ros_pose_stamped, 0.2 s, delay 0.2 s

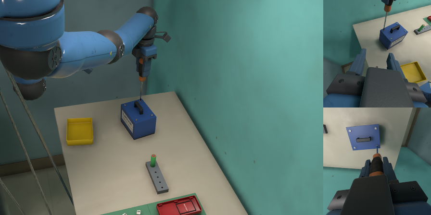R 487 278 240, -1 0 -100, -27 96 0, 30. L 313 403 210, 74 -38 -56, -51 -86 -10, 55. Base. Camera 67 -898 1076, 31 71 -63, 94 -34 9
right_pose: {position: {x: 0.4873, y: 0.2784, z: 0.2400}, orientation: {x: 0.134, y: -0.991, z: 0.002, w: 0.003}}
right_gripper: {position: 0.0301}
left_pose: {position: {x: 0.3133, y: 0.4029, z: 0.2097}, orientation: {x: 0.844, y: -0.256, z: 0.463, w: 0.082}}
left_gripper: {position: 0.0547}
base: {forward: 0.0000, left: 0.0000, turn_left: 0.000}

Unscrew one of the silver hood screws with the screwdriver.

right_pose: {position: {x: 0.4876, y: 0.2789, z: 0.2377}, orientation: {x: 0.338, y: -0.941, z: 0.002, w: 0.001}}
right_gripper: {position: 0.0003}
left_pose: {position: {x: 0.3139, y: 0.4035, z: 0.2095}, orientation: {x: 0.844, y: -0.256, z: 0.463, w: 0.082}}
base: {forward: 0.0001, left: 0.0000, turn_left: 0.000}
